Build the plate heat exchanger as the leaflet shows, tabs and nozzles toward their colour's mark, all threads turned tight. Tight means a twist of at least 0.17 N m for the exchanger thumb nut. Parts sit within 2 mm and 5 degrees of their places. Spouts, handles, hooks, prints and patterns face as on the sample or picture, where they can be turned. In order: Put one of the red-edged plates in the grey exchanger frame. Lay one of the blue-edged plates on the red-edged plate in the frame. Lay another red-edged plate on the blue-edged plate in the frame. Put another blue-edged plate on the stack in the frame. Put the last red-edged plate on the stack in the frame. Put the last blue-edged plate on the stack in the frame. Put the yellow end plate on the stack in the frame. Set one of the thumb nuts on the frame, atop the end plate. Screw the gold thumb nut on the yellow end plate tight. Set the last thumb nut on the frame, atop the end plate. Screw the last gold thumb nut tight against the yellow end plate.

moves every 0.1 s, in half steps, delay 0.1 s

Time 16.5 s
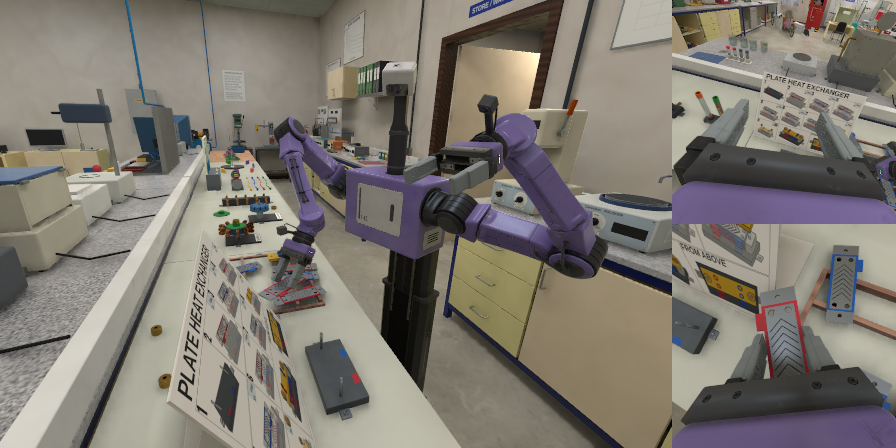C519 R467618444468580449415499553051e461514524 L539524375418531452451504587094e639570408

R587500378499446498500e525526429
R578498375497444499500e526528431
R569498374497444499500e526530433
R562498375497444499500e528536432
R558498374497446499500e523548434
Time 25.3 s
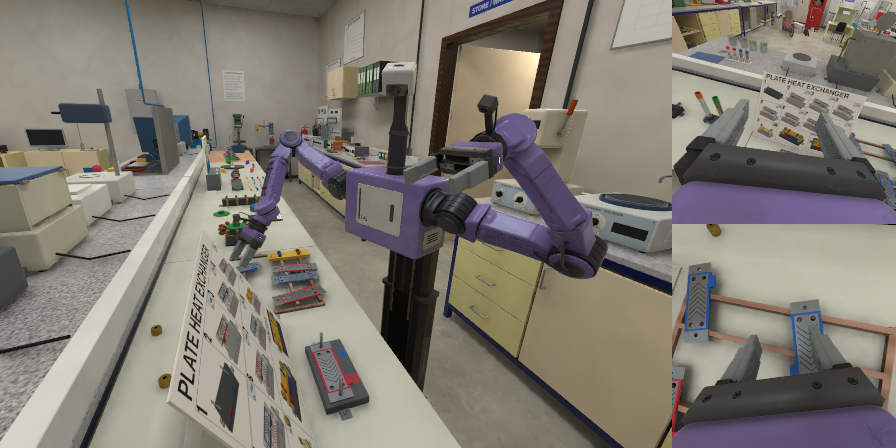C519 R411625500455580460435501576067e452525582 L539524375418531452451504587094e639570408

Re490524508
hold
R499504503
hold
hold
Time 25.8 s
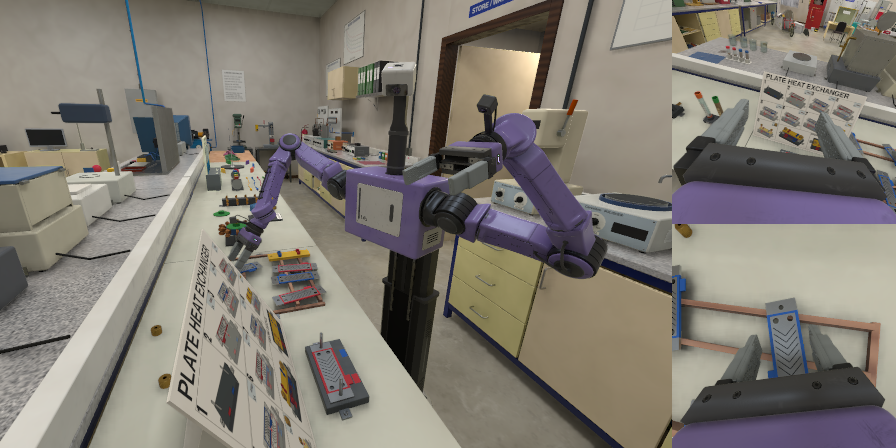C519 R406630505452580463439500579067e451529584 L539524375418531452451504587094e639570408

hold
R500514500
R500528500
R500538500
R498538501
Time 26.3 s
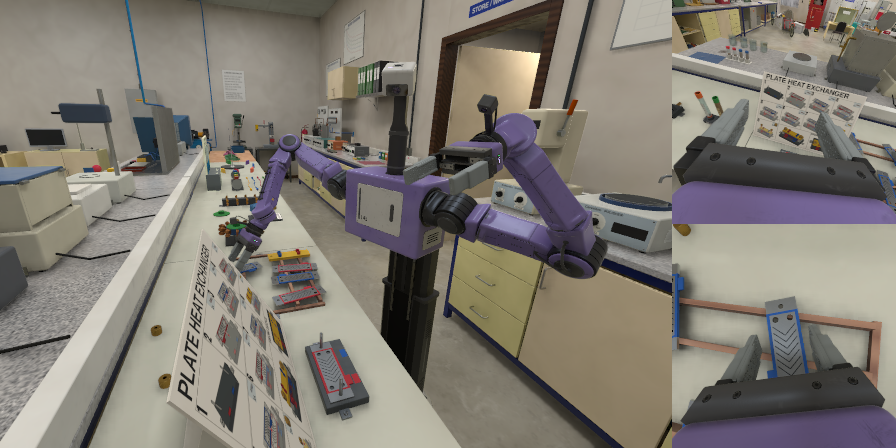C519 R406632505452580463439500579067e449532585 L539524375418531452451504587094e639570408

R498528501
R500516500
hold
hold
hold
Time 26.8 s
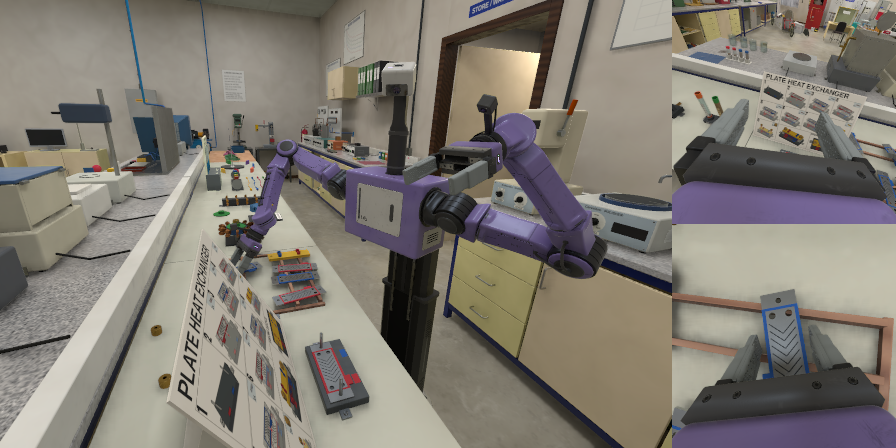C519 R406636505452580463439500579067e448536585 L539524375418531452451504587094e639570408

hold
R500500500500500500460
R500500500500500500460
R500500500500500500460
R500500500500500500490
R500500500500500500490
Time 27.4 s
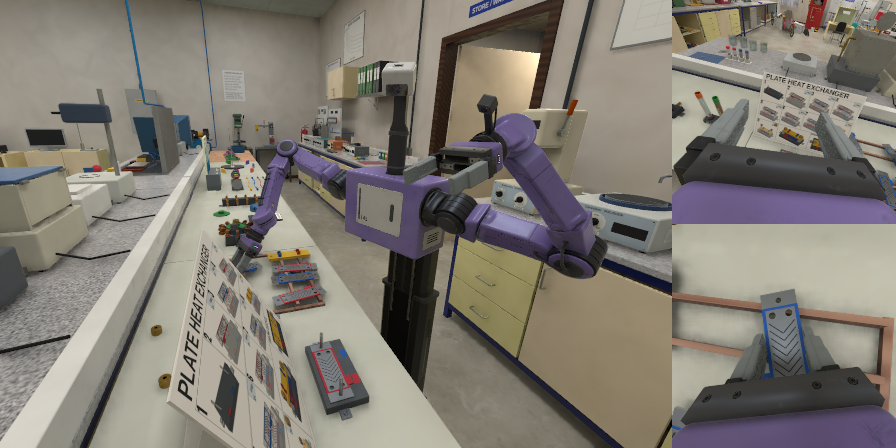C519 R406637505452580463439500579051e448536585 L539524375418531452451504587094e639570408

R500500500500500500490e501522521
Re504546539
Re508568557
Re512580555
Re517588558
R500500500e521596556
